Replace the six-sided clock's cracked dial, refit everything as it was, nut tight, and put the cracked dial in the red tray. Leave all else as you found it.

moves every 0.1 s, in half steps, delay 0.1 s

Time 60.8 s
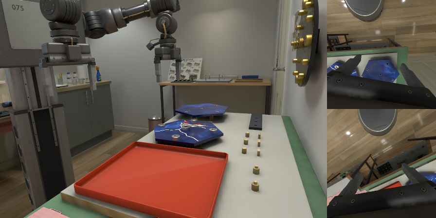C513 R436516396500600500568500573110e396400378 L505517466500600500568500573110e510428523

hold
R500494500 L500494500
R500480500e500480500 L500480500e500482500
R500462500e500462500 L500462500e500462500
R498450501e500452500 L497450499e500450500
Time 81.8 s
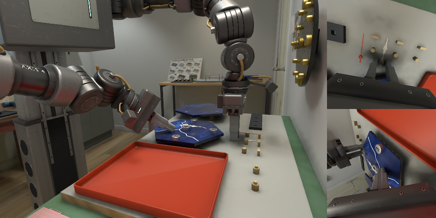C513 R504545392578560520442580486000e428493314 L546553387500600500457500410023e538447436

L502442499
L494430502
L465442508
L430468518501500502500
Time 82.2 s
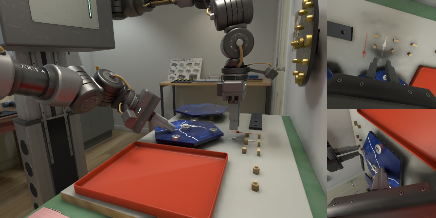C513 R504545392578560520442580486000e428493314 L546542387501600499457500410023e540440439

L404488523
L399496525
L400502522e498498494
L406506522
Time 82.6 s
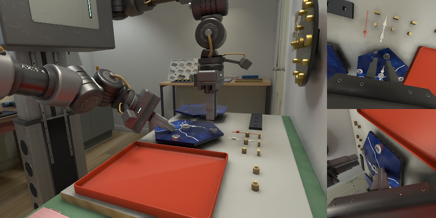C513 R504545392578560520442580486000e428493314 L529538391500600499457500410023e542437442

L435518514
L465528508
L490532501
L500526500
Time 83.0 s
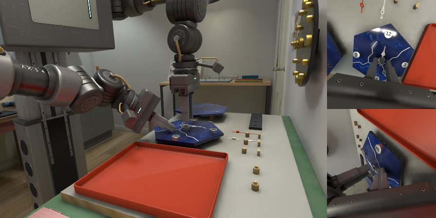C513 R504545392578560520442580486000e428494314 L514540395500600500457500410023e541439440

L504516499
hold
hold
hold
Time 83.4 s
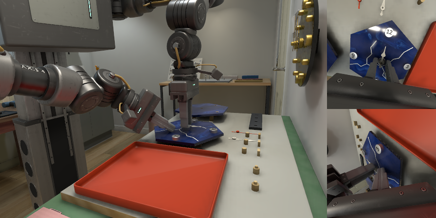C513 R504545392578560520442580486000e428494314 L514544395500600500457500410023e540442439

L503502501500500500477
hold
L504502499
L504502499
hold
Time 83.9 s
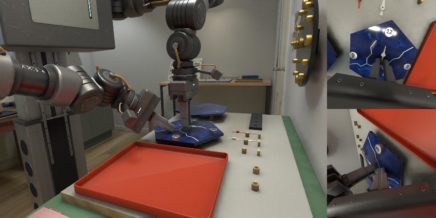C513 R504545392578560520442580486000e428494314 L514544395500600500457500410011e540442439

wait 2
L504498501
L504496501
L504494499
hold
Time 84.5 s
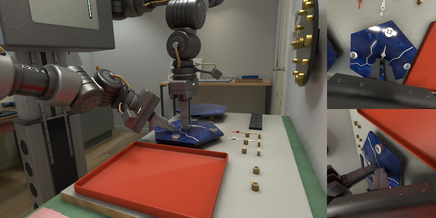C513 R504545392578560520442580486000e428494314 L514543395500600500457500410011e540441439

L504498499
hold
hold
hold
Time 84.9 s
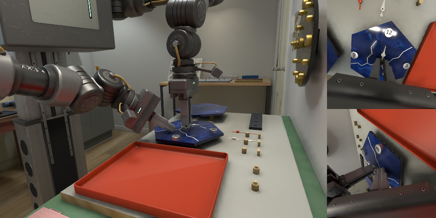C513 R504545392578560520442580486000e428494314 L514542395500600500457500410011e540441439

L502488499
L508474497
L528474482
L551484465
L573496447
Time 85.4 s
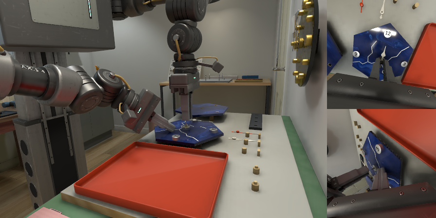C513 R504545392578560520442580486000e428494314 L516538393500600500457500410011e541438440

L584500439e488494470
L589504435e479498459
L589510435
L569532450
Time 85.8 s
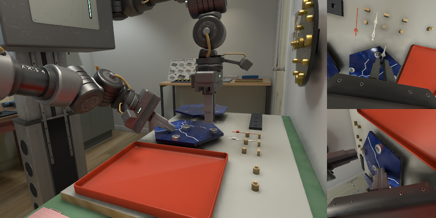C513 R504545392578560520442580486000e428494314 L531538382500600500457500410011e538437434

L546556467
L523566486
L509560495
L502546499
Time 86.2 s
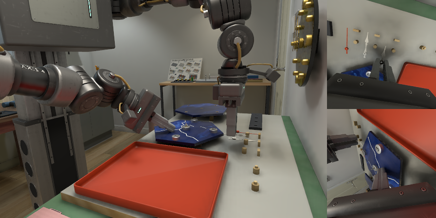C513 R504545392578560520442580486000e428493314 L540546374500600500457500410011e533444426

L502532499
hold
L504508501500500500514
L503504501
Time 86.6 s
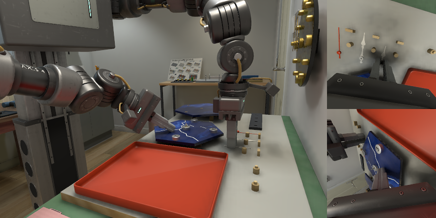C513 R504545392578560520442580486000e428493314 L540552374500600500457500410011e531449425

hold
hold
hold
hold
L502486499
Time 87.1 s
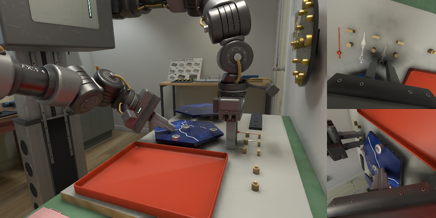C513 R504545392578560520442580486000e428493314 L540553374500600500457500410025e531449425

L503466501501500502503
L505440507
L502432523500502500514
L498446556500506500500
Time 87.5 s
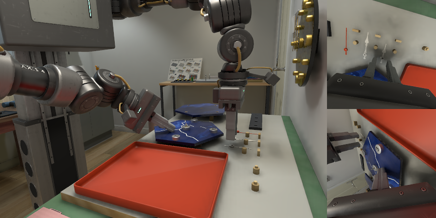C513 R504545392578560520442580486000e428493314 L540544375500600500457500410035e533445427

L496474591501510502512
L495494612501512502500e550474599
L494500616501512502511e544476601
L492504617501512502500e535482600
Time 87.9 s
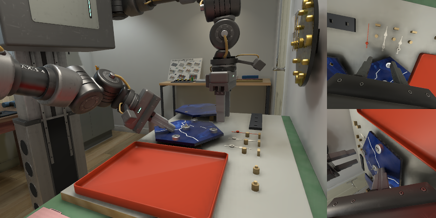C513 R504545392578560520442580486000e428493314 L539539393500600500451500413058e542437442

L492504615501512502512
L492504617501512502500
L493502615501512502512
L492502615500512500500e512510612
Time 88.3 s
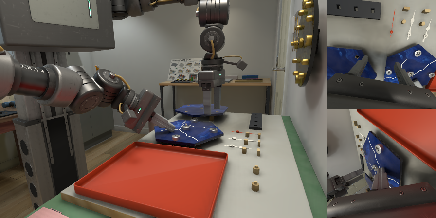C513 R504545392578560520442580486000e428493314 L537539417500600499444499417081e548434463

L492502615500512500511e506516619
L493504613501512502500e498510611
L495506606501512502503e493512606
L497518575e493518577
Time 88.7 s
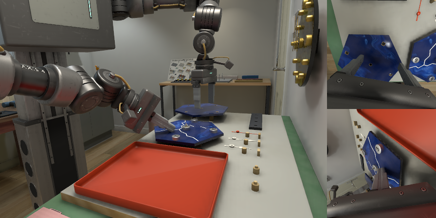C513 R504545392578560520442580486000e428494314 L536539439500600499437499422100e550436486

L499532545502504499500e494524538
L503532514e500522511
L503524503e500518500
L504512499e500510500
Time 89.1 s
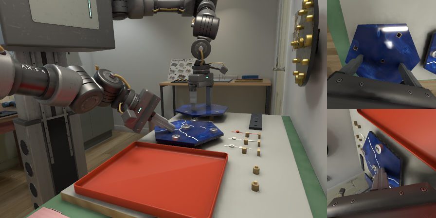C513 R504545392578560520442580486000e428493314 L535544448500600500435500424100e549440496

L502510499e501504496
hold
hold
hold
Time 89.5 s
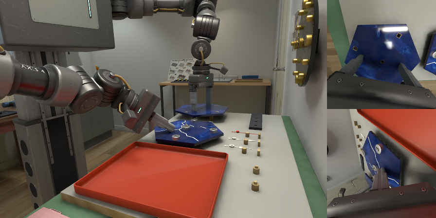C513 R504545392578560520442580486000e428493314 L535544448500600500435500424100e549440496

L503510501501492502500
L503510501501480502500
L502510499501462502500
L504508499500448500500
L505508496500442500500
